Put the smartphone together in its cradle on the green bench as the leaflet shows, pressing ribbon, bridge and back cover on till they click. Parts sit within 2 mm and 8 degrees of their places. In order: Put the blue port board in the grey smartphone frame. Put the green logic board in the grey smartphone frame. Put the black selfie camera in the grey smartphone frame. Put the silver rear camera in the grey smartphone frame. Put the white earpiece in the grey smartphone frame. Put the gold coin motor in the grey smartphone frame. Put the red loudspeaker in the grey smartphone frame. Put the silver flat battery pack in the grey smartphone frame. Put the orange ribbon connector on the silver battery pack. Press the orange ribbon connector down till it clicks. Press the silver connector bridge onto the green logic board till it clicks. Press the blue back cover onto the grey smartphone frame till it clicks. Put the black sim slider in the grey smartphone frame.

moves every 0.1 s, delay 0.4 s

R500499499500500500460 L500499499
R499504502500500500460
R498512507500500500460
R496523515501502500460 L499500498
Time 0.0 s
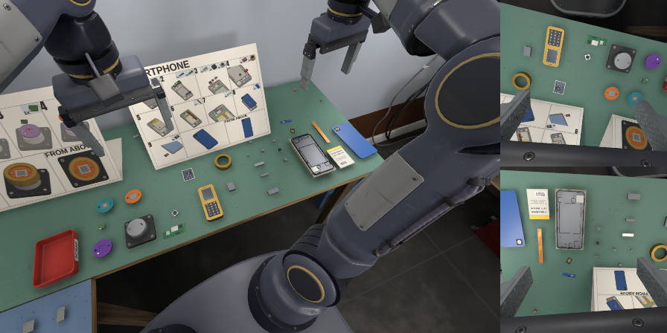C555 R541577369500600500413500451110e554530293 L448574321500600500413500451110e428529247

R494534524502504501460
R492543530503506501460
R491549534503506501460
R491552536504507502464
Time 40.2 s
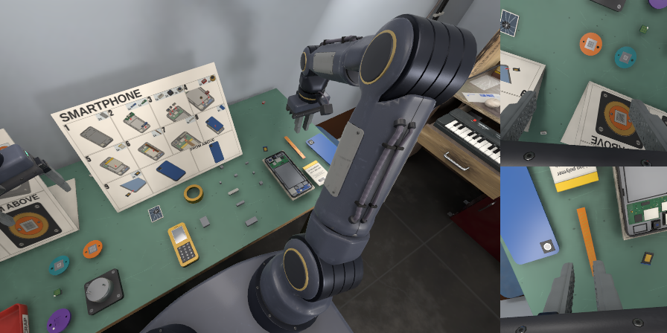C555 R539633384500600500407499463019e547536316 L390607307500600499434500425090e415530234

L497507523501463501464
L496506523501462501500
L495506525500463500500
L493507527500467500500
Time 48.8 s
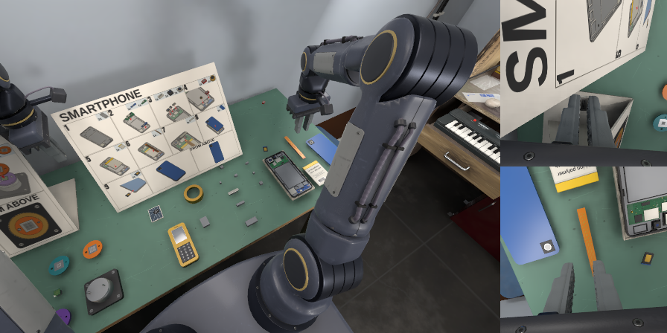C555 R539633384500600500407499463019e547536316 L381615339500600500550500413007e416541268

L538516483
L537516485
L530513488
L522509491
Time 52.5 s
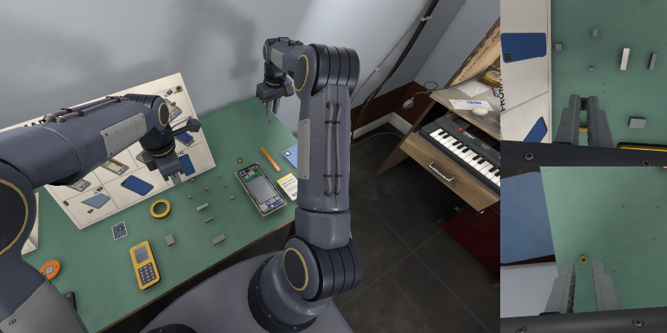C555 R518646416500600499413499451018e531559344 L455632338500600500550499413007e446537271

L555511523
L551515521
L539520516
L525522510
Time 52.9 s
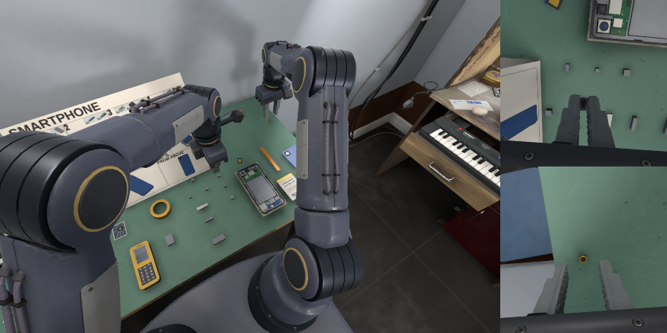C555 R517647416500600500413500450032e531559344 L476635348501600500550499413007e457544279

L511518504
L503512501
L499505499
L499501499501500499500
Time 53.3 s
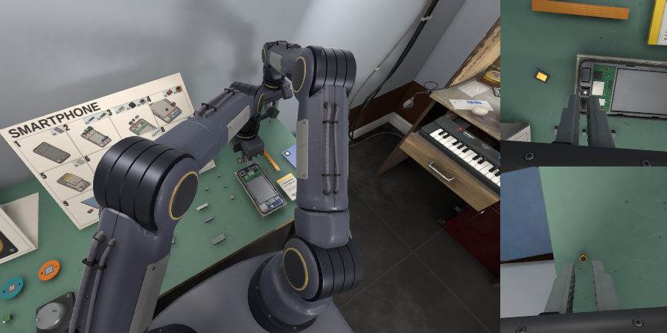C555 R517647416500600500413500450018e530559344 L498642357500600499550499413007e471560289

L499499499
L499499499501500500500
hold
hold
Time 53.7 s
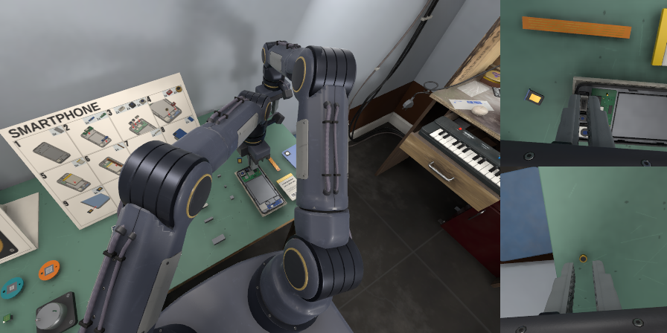C555 R517647416500600500413500450018e531559344 L500647358501600500550499413007e472561290

hold
L499500499
L499501499
L500502498
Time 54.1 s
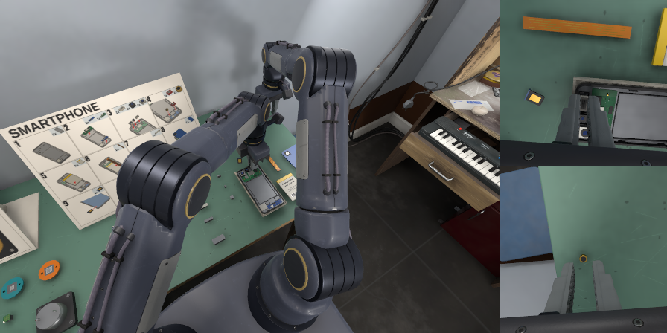C555 R517647416500600500413500450018e531559344 L500647358501600501550500413007e472561290

L500502498
L500502499
hold
hold
R500505499 L499499499500500500505
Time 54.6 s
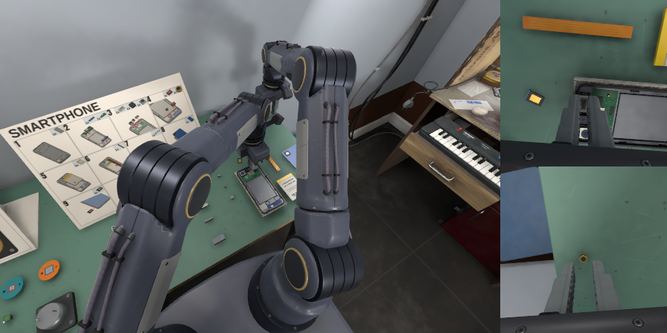C555 R517647416500600500413500450018e531559344 L500648358501600501550500413007e472561290

R500512499
R499516499
R499514499
R500510499 L500499498
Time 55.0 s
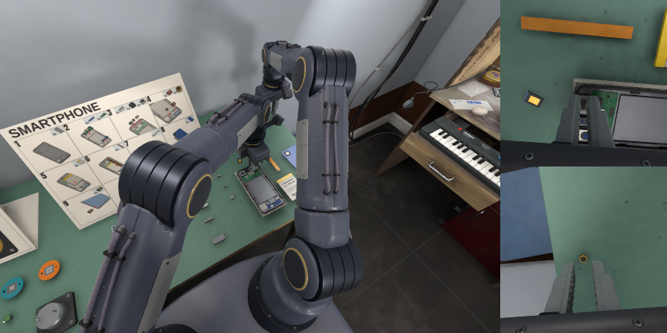C555 R517647416500600500413500450018e530559344 L500648359501600501550500413007e472561290

R500506499
R499503499
hold
L499496499
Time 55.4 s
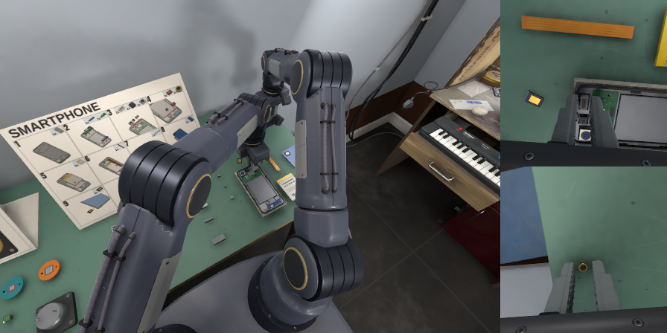C555 R517654416500600500413500450018e530562346 L500648358501600501550500413012e472561290

R500498499 L499493499
L499486499
L497481497
L484478491
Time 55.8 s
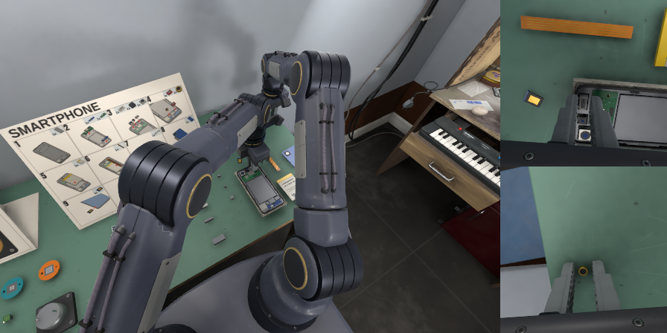C555 R517656416500600500413500450018e530562347 L500648358501600501550500413012e472561290

L469480484
L455485479
L449491476
L447496475
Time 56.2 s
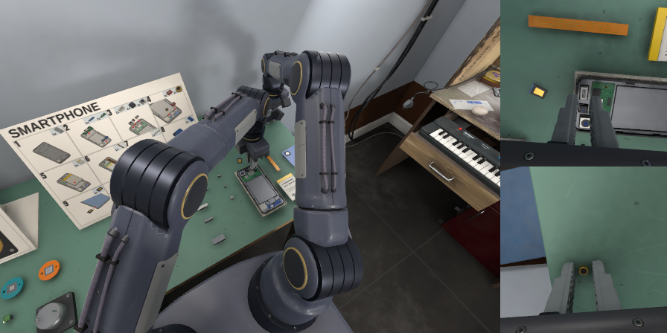C555 R517655417500600500413500450018e530562347 L499642358501600501550500413012e471559289

L445498474e466479483
L447499474
L447499475
L447499475
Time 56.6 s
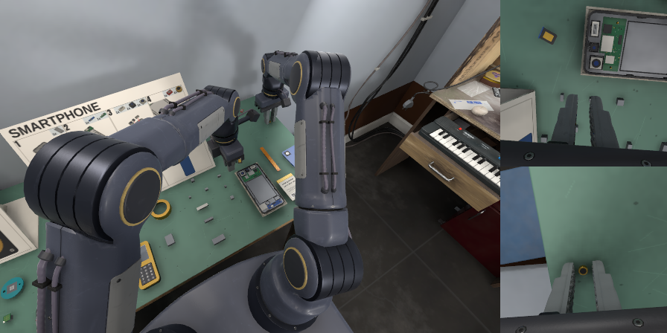C555 R517655417500600500413500450018e530562347 L477637348501600501550500413012e458545279

L446499475
L446499475
L447499475
L447499475
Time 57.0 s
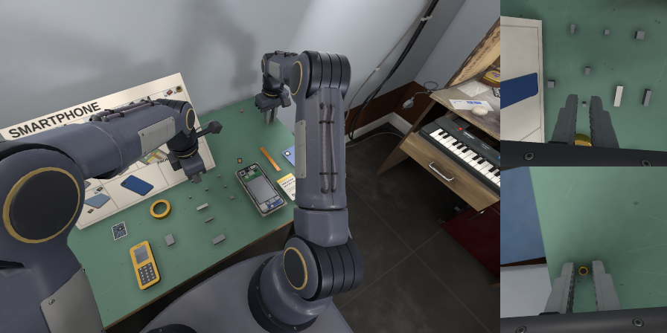C555 R517655417500600500413500450018e530562347 L458637339501600501550500413012e447539273

L447499474
L450500476
L455500479
L464499482
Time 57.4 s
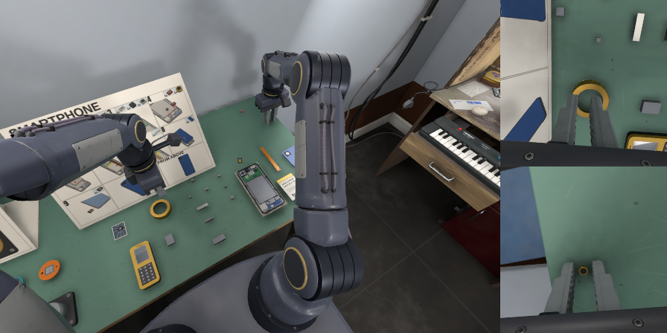C555 R517655417500600500413500450018e530562347 L435637329501600501550500413012e435534265

L475499487
L488499493
hold
hold
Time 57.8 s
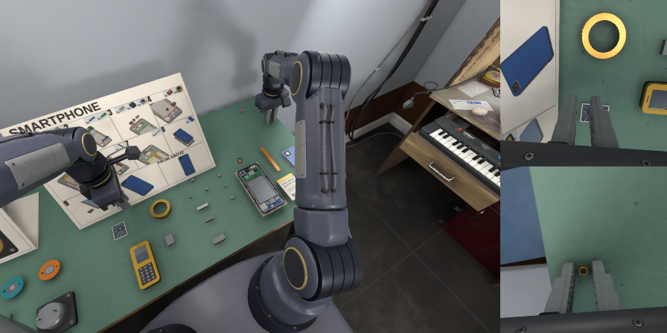C555 R518655417500600500413500450018e531562347 L413637319501600501550500413012e424532256

hold
R500499499500500500490
hold
hold
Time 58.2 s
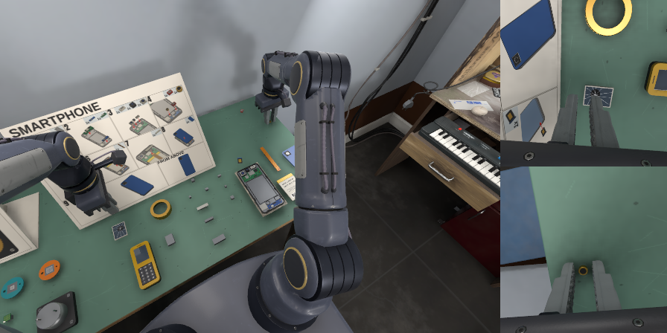C555 R517655417500600500413500450018e530562347 L410637318501600501550500413012e423532255

hold
R500496498
R500491498
R500482498500500500497
R499473496
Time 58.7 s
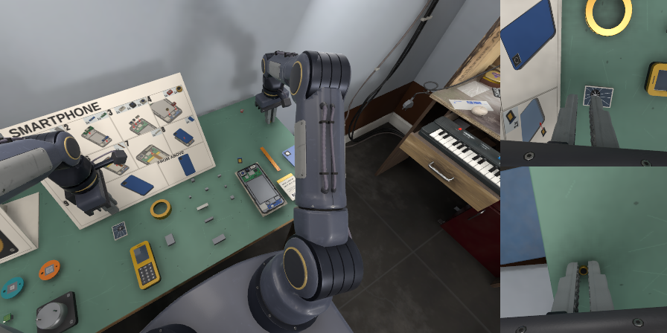C555 R517655417500600500413500450009e530562347 L410637318501600501550500413012e423532255

R499468484
R498468465
R496475451
R495485444
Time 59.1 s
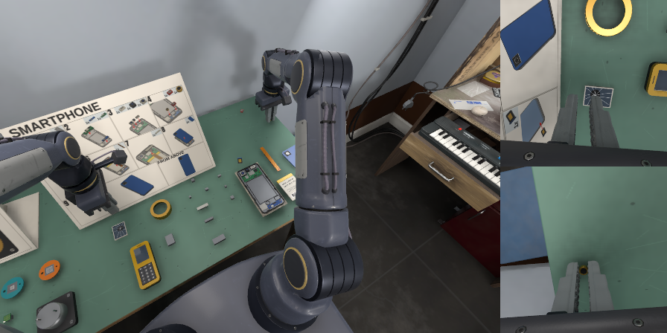C555 R517650416500600500413500450009e531559345 L410637318501600501550500413012e423532255

R496494442 L499500499
R496498441
R496499439
R496499440
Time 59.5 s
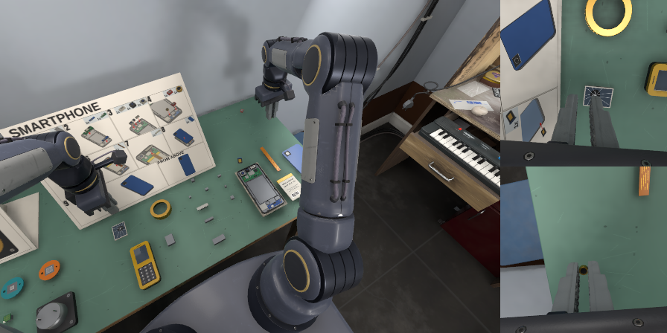C555 R516639401500600501413500450009e535544331 L410637318501600501550500413012e423532255

R496499440
R496499441
R496499441
R495500441
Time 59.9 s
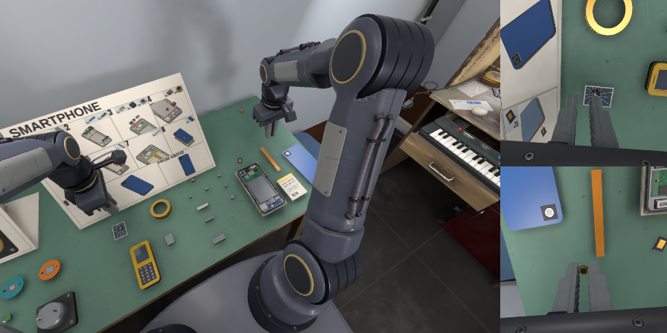C555 R515638377500600501413500450009e541534315 L410637318501600501550500413012e423532255

R495502442499501500500
R496505443
R497510451
R498516466
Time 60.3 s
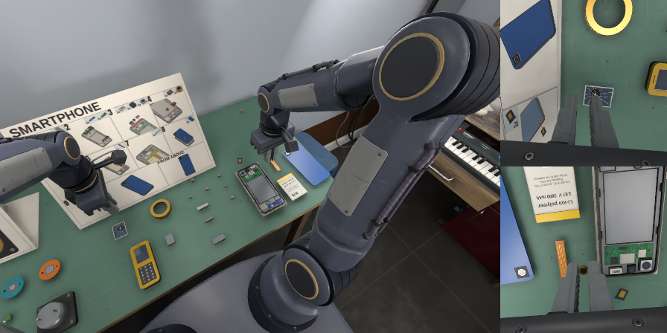C555 R513638352500600501413500450009e549530300 L410637318501600501550500413012e423532255

R499517482
R499513492
R500507497
hold
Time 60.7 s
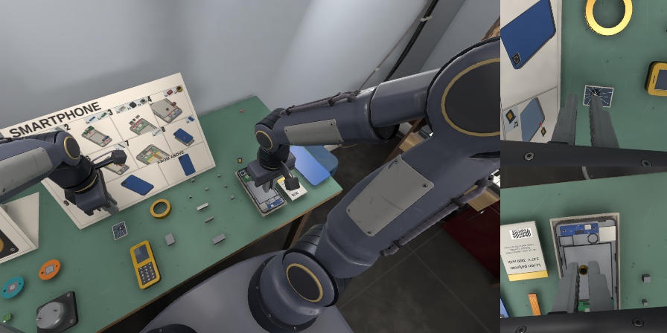C555 R511641332500600500413500451009e555530293 L410637318501600501550500413012e423532256

R500500499
hold
hold
R500500500500499500500
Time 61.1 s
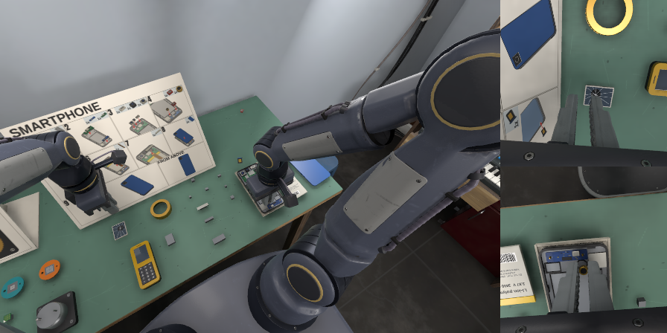C555 R511647327500600500413500451009e553530295 L410637318501600501550500413012e423532256

R501501500
R501502500
R501502500
hold
R501502499
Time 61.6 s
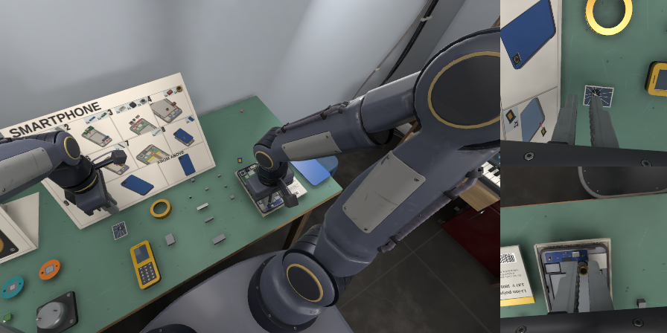C555 R511647328500600500413500450009e552530296 L410637318501600501550500413012e423532256

R500502499
R500502499
R500501499
hold
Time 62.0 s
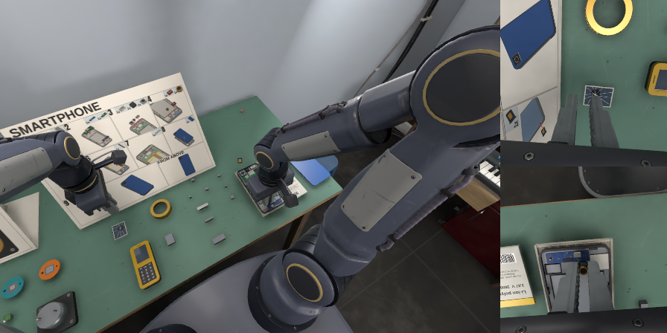C555 R511648328500600500413500450009e551530297 L410637318501600501550500413012e423532256

hold
hold
R500500499500500500505
hold
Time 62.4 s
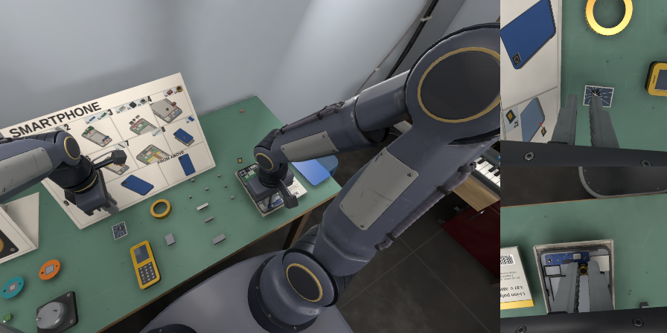C555 R511649328500600500413500450009e551530297 L410637318501600501550500413012e423532256

hold
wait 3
R500497499
R500494499
R500489500
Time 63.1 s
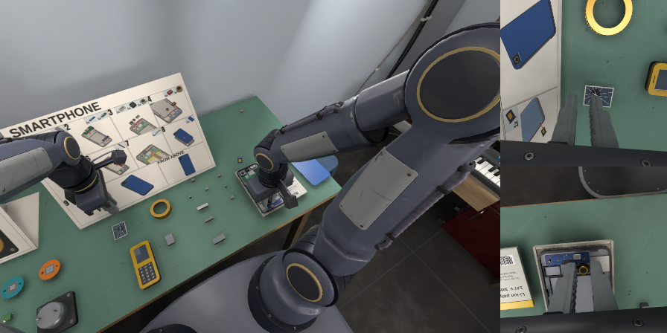C555 R511649328500600499413500450014e551530298 L410637318501600501550500413012e423532256

R500484501
R498480510501497500500
R495480526503492501500
R491483542504488503500
R489490553504487503500
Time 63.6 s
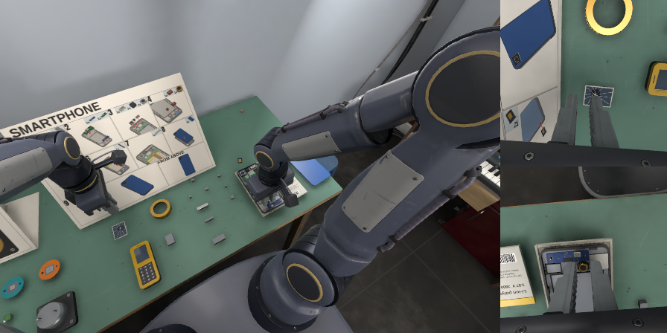C555 R511647328500600499413500450014e553530296 L410637318501600501550500413012e423532256

R489495557504487503500
R488498557505487504500
R488499557505487504500
R488500558504487504500
